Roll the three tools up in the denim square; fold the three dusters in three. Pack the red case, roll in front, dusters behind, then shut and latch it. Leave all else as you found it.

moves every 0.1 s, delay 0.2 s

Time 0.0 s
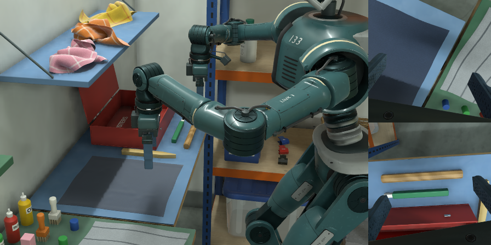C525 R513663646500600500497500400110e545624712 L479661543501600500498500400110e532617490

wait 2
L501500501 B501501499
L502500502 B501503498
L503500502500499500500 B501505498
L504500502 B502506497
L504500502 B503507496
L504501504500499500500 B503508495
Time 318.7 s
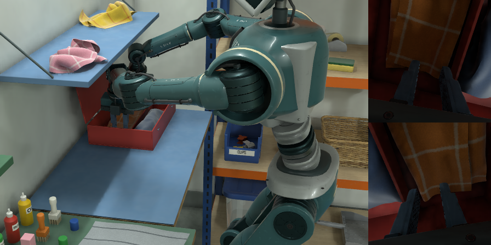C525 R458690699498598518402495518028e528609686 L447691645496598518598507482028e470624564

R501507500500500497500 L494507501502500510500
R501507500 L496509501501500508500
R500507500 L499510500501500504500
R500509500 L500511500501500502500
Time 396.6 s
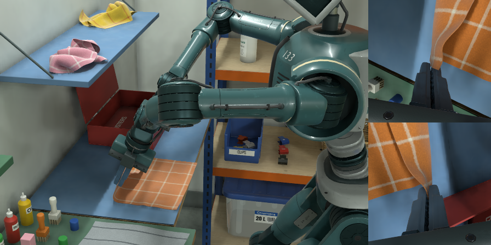C525 R470686612459591508410459516002e531598660 L457686550458590508589543483002e499598483

R518515496502500510500 L517516496502500509500
R514515497502500510500 L514516497502500509500
R510514497501500509500 L510515498501500508500
R506513498 L506513499501500505500e499511505
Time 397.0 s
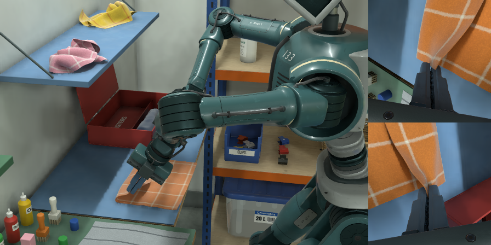C525 R478691611446584510418445514002e532603662 L465691548446583510582555485002e499604480

R504512499 L504512500e499507505
R503509500 L503509500
R502506499 L502507499
L501504499
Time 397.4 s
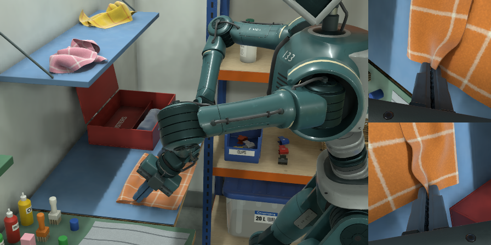C525 R481697610440579511422439514002e532610662 L469697547439579511577562486002e499609480

R502504500 L502503499
R502504500 L503503499
R503504500 L505503499
R505504500 L507503498
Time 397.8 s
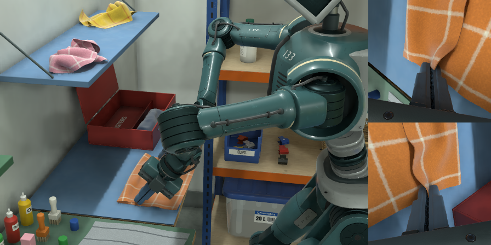C525 R482698610439578511423438514002e532611662 L469698547439578512577562486002e499611481

R506504500 L509503498
R507504500 L511503498
R507504500 L511503498
L507503498
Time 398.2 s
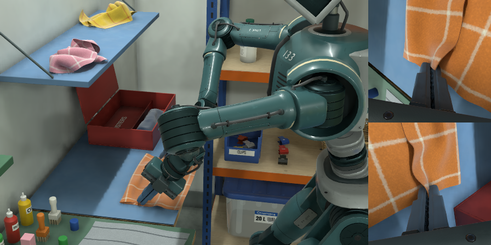C525 R483698609439578511423438514002e532611662 L472698547439578512577562486002e499611480

hold
hold
hold
R503498501501500500500 L501497499499500500500
R505494500501500501500 L501492499500500501500
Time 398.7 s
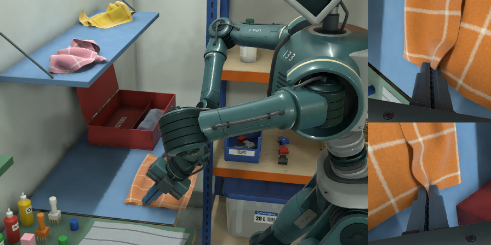C525 R484698609439578511423438514002e533611662 L474698547439578512577562486002e500612479

R505493500500500502500 L500491500500500502500
R505495499500500502500 L501495500500500502500
hold
hold
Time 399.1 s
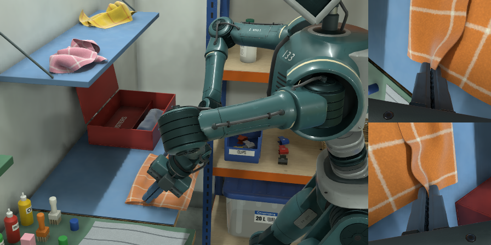C525 R486696609437577511424436514002e533611663 L475696546438577512576564486002e500611479

hold
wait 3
R501500500 L501500500
hold
hold
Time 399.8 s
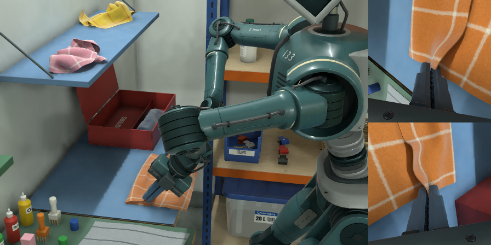C525 R487696609437577511424436513002e533611663 L475696546437577512576564486002e500611479

R501499500500500501519e499498499 L501499500500500501519
R505497499e499497499 L505497499
R508494498501500502516 L509494498501500502517
R512492497501501502500 L512492497
